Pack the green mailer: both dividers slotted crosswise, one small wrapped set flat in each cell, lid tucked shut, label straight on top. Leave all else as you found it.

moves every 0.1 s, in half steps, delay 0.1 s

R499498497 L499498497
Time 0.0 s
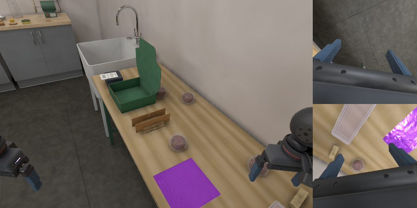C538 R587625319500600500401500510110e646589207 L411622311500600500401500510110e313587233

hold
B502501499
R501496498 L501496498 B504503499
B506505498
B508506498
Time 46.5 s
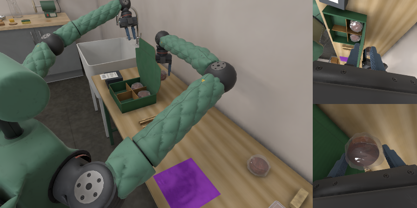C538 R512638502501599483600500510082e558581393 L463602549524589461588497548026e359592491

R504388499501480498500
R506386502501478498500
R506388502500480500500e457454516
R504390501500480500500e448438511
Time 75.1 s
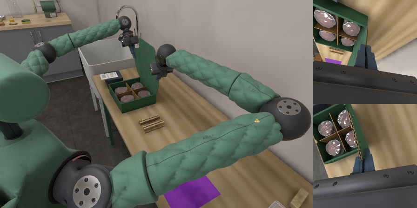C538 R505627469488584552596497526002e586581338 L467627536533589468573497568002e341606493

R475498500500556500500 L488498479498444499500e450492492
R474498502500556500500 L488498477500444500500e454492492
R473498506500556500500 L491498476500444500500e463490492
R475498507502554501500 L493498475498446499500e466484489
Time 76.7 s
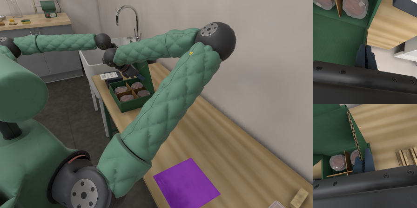C538 R484632471566567534546501411003e542546383 L458632518559573535449501586003e301598482

R467538479520500462500e406490571 L471536480520500462500
R471540480520500464500e405502574 L473538481522500465500
R476538484519502468500 L478534483518500470510
R487524489512500481500 L487522487512500483500
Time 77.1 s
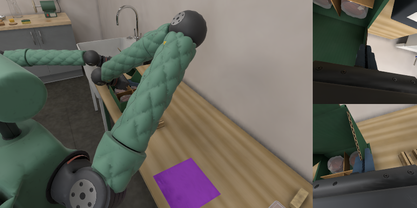C538 R477639468581540543546501411003e523542395 L451639514576548544449503586003e285614477

R496510494
L504496495502500501500
L500498494
L479502487
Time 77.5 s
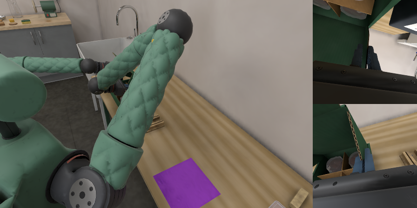C538 R475642467584530545546502411002e516543401 L450642513580539546449502586013e281620475

L458504480
L441498496e452496466
L435490519499502502500
L431478543503506505500
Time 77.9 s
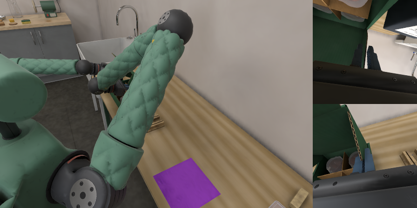C538 R475642467584531545546502411002e516543401 L442643511580539546449502586013e273621470

L435468553503510509504
L454458538505520518500
L477452518507526525500
L489446507508530528500
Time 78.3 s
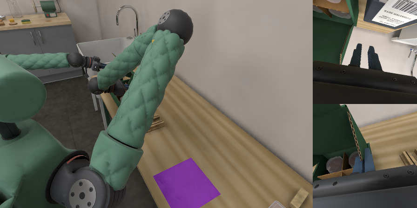C538 R475642467584531545546502411002e516543400 L429638520580544541456497590017e264615462

L491444503509536532504
L489434501511542537500e532462519
L490426499514548542504e548456528
L489414496514556547500e562448535
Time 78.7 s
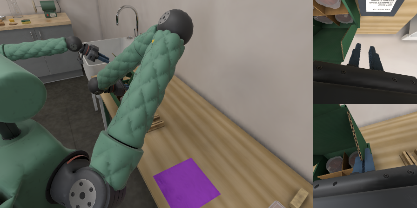C538 R475642467584531545546502411002e516543400 L426627522577560524482484597021e267606463

L492416493513558550505e574442538
L500418485515558551500e588430539
L517426474515556551505
L539444456514552547500
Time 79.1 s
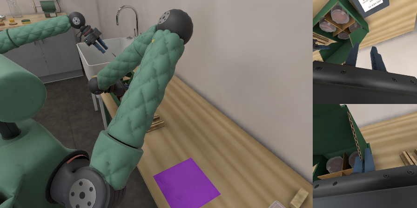C538 R475642467584531545546502411002e516543400 L424609521557582503530476592030e281593470

L559460439514548542504
L573480429512538535500e609440527
L578492426509530530503e605446521
L578496426508526526500e603456519
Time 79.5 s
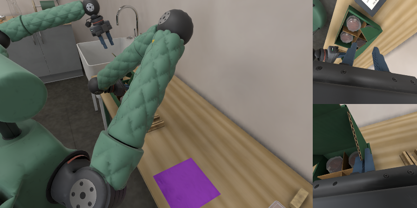C538 R475642467584531545546502411002e516543400 L435601510530595496565483574039e302579476

L580496427507526523504e606464517
L580496427507526523500e610464512
L575496432507526523500e607466507
L563496441507522519500e593474505
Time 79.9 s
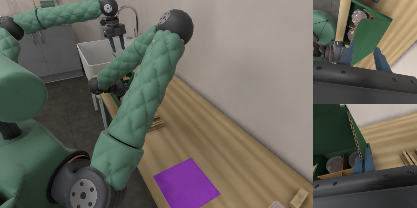C538 R475642467584531545546502411002e516543401 L452601496511599498580492559046e323568478

L549500453504516514500e572484504
L531512462e546500506
L520524462499502502503e527508507
L512530464
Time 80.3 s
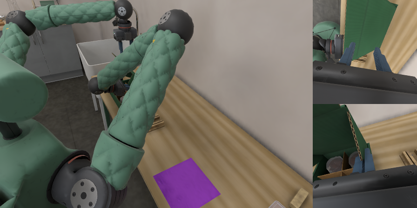C538 R475642467584531545546502411002e515543401 L463602485500600500587500548046e338563478

L505532464
L491532470
L478532478
L477536486e480520508
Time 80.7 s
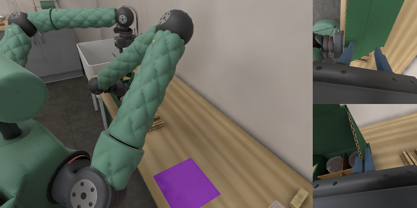C538 R475642467584531545546502411002e515543401 L463609479500600500587500548049e338565479

L485544489
L497550495
L511550504
L522544509
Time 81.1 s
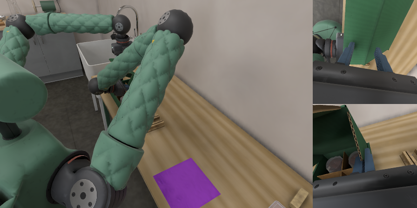C538 R475643467584531545547502411002e516543401 L460617477500600499587500549050e335568480

L526534510
L519518506e518512508
hold
hold
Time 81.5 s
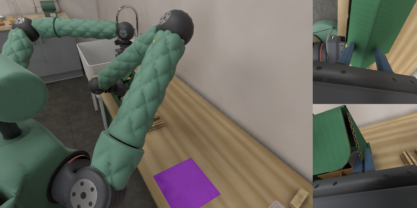C538 R475643467584531544546502411002e516543401 L463624479499600499587501548050e338571482

hold
R497498495502500501510
hold
hold
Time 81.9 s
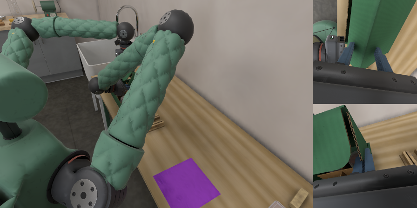C538 R476643467584531544546502411003e516543401 L463624479499600499588501548050e338571482

hold
R493498496
R475502486500500500500e476504515
R462504469e446482510 L503500499
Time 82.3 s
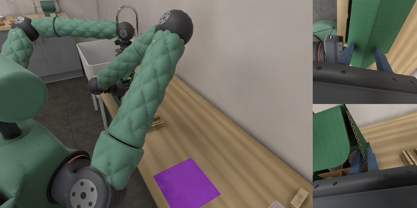C538 R474643466584531544546502411013e515543401 L463624479500600499588501548049e338571482

R467498445e446466497
R487490424e464458480
R508486410e471446459
R523486409499500504503e493454449
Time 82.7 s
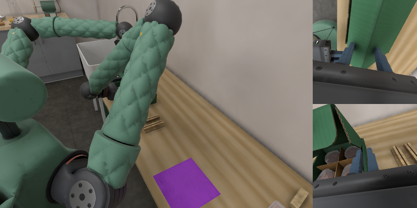C538 R469642454584531545546502411012e506536399 L463624479500600499587500548049e338571482

R533492431498500508500
R545502464496496518513e572496454
R556512501492492531500e604504437
R564514523491490541512e638522423
